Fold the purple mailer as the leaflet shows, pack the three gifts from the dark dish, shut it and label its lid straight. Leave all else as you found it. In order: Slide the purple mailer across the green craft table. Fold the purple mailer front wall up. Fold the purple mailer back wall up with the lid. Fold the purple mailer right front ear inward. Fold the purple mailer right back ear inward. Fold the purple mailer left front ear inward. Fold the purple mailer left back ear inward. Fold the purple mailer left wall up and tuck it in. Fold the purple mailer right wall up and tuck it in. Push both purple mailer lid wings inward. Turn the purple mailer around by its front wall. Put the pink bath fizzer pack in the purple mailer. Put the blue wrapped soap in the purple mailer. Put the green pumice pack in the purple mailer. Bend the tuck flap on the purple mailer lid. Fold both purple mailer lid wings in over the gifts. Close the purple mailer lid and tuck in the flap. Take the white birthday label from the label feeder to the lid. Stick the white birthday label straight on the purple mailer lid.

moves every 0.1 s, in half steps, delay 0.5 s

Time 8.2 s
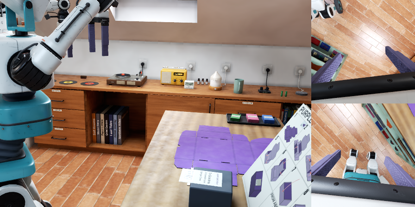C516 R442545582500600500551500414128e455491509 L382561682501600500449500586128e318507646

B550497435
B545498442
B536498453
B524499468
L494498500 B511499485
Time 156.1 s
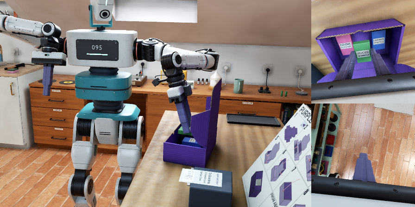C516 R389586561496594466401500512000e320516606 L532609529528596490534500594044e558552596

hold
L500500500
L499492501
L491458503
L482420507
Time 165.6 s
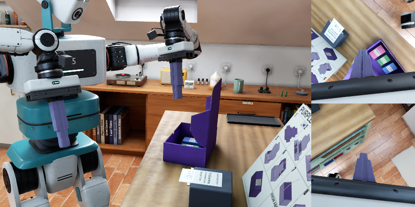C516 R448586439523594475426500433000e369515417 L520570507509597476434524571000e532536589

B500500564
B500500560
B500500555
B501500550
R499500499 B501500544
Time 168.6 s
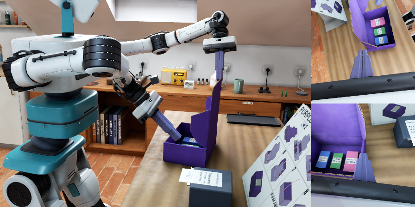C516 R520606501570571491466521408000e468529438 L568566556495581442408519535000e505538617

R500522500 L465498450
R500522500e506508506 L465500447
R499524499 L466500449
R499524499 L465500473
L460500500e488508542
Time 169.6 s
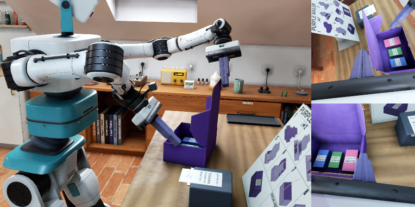C516 R520610501572569492467523408000e469532439 L560565533497573432409527533000e505543617

L450506504497502494500
L458514502496502490500
L462526504497500489500
R499524499 L466538505499500487500
L472548503499502487500
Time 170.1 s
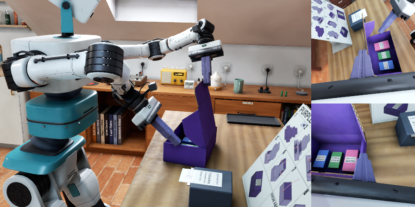C516 R520610501572569491467523408000e469532439 L543566537499573431410529532000e498546633

L477556500499502493500
L484560496
L489558494
L494552494
L507540493
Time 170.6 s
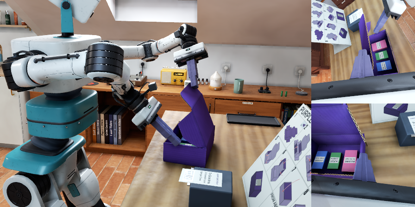C516 R520610501572569491467523408000e469532439 L535571539509571430414541530000e490550645

L521528490
L526500489503502503500
L526470489
L527454487
R497522494 L530452488
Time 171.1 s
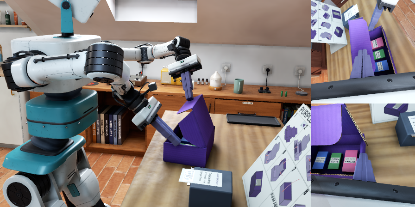C516 R520610501572569492467523408000e469532439 L533582539510570429415542530000e487554647

R494494486 L531452489
R487460473 L533454490e523474472
R486436457499500501500 L545456512500498506500
R488438445497500500500 L561458536501492510500
R519448451494500503500 L553478549500472514500
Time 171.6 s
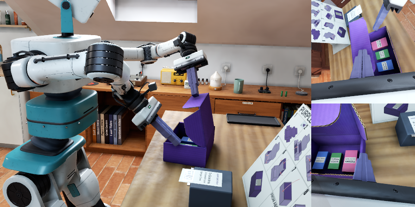C516 R520610501571570492467523408000e469532439 L540573537508571430414541531000e492552641

R554452467491500503500 L534500548500450520500
R568450481491500503500 L521510552500440523500
R567452485491500503500 L515510552498438524500
R558462485493502501500 L512514550498438524500
R547470488494500500500e504480518 L512516550498440524500
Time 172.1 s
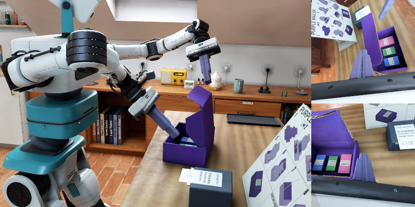C516 R520597490570571490467520408000e458523428 L551563542509571431409534523000e496546637

R527482493e501484513 L514516545498440524500
R510494499499500499500e501496504 L514522540496438521500
Re503504500 L518536519491438514500
L521550499486438508500
R500500500500500500500 L521556490482438504500
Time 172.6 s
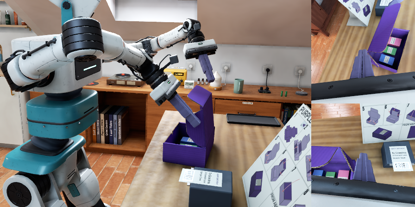C516 R536586486568572485466513407000e458517431 L556567556530575441406513468000e488545646

L520554489482438501500
L516546490484446501500
L514538492487458501500
L509522497493476501500
hold
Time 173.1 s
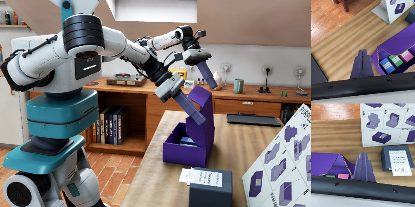C516 R537585485568572485466512407000e458516431 L561579560553574459443495418000e486546649

L500500500500498500500
L500500500
hold
R501502501 L499500499
R513500518500496500500 L490500490500496500500
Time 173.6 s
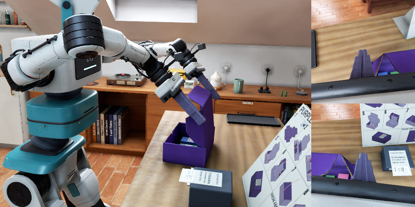C516 R537585485568572485466512407000e458516431 L564585559562572468466488407000e488550646

R525498534500490500500 L482498476500490500500
R525500540 L482500467e521490476
R517502537 L486500466e517492480
R508500531 L490500473
R504500524 L490502479
R481508521 L472510491
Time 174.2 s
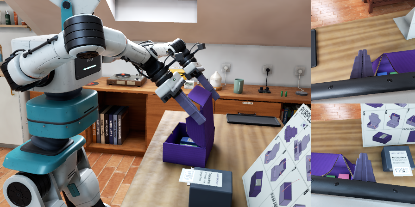C516 R540585489569572487469512406000e460517434 L562585556563572470469488406000e490550644

R455518525 L450520504
R443528531 L438530508
R446534531 L438536505
R450540529 L442542504
R449550528 L443552505
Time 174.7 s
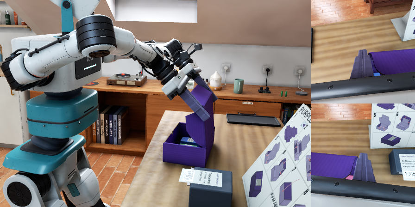C516 R542585495569571486469512406000e464516439 L559585551564571472471489405000e493549641

R457552525 L450554501
R463556522 L456556501
R469558520 L462560501
R473558518 L467558498
R482534510 L479534501
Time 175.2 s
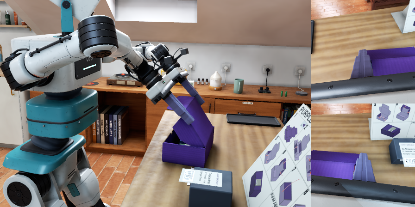C516 R526593500569571486469511405000e466518441 L544593555565571473471489405000e487552648

R490504499 L493504504
R496486482 L506486514
R495484469 L514484526
R496490476 L511490520
L504496510
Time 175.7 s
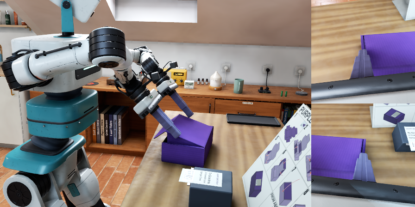C516 R519606503569571486469511406000e470525445 L536606558564571473471490405000e482557651

hold
hold
R501506513510500499500 L504476521508514509530
R501512524518500496500e500516492 L505450542518528516500
R500516520514500497500e501512496 L501436544524538521500
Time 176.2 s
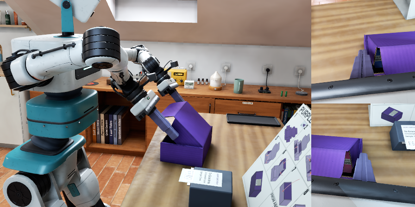C516 R518604498569571488470512405000e467523439 L538604562563572471470488405000e478554655

R499516507e503510500 L493438530527546524540e511464494
R500516500 L489444506528552523540
R501516499 L485452487531554517524
R500514500 L483458474531554512500
R500514500 L483460466531554509500
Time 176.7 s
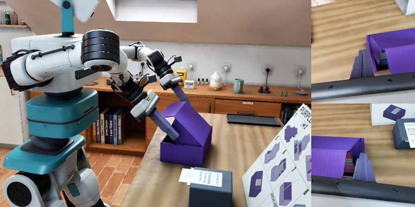C516 R518606502570571494470521407000e467525438 L538595569551581470455495411021e475549658

R500516500 L483462460531554509500
R500516500 L482468456530554507500
R499518499 L478482443524556507500
R499522499 L474496430520556509500e545476417
L472502423520558509500e540476410
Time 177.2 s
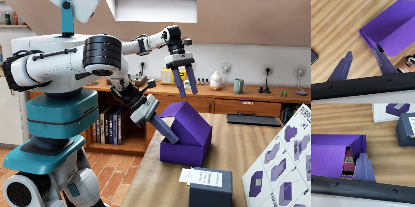C516 R518610502570571494470521407000e468528438 L535581565523594477418506444064e488541646

L472506423517558509500e532472410
L474514428517554509500e523472413
L479524439514548506500e518486424
L490542462507530504500
L497556486
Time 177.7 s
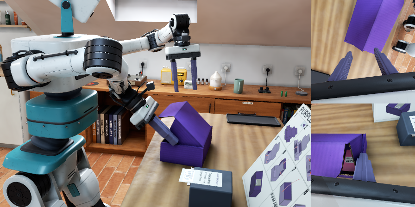C516 R518610502572570494471522407000e468529439 L528577549507599491400507496064e502534623

L501556499
L501546499
L503536497497500491500
L507530499494500483500
L511528497493500482500
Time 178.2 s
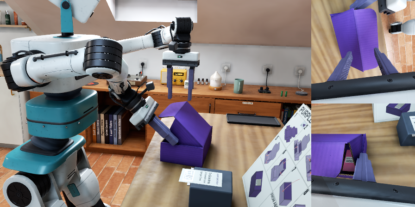C516 R518610502572569494471522407000e468530439 L523584536500600501405500530064e507533608

L516530496494500483500
L518530496496500487500
L520528495497500491500
L518526496
R499524499500500506500 L516526496500500497500
